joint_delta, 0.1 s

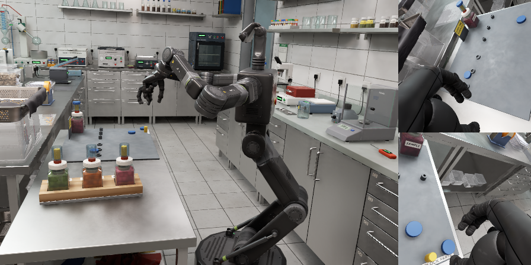R joints 83 16 -70 67 -136 85 -119, 650 -97 191, 0 0 -100, 97 -25 0, 39, tips 15 20 124, 24 74 125, 6 74 125, -10 41 66, -21 39 60. L joints 79 79 -48 118 87 -84 24, 404 341 302, 0 0 -100, -97 24 0, 37, tips 15 -21 125, 24 -73 125, 7 -73 125, -10 -40 66, -21 -39 59. Torso joints 336. Base. Camera -217 1797 585, 26 -93 -26, -96 -28 5

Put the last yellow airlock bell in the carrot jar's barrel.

R449511473509471454533499t500500500m500500500r500500500l499500500 L500500500500500500500501t500500500m500500499r500500500l501500500 B500500500
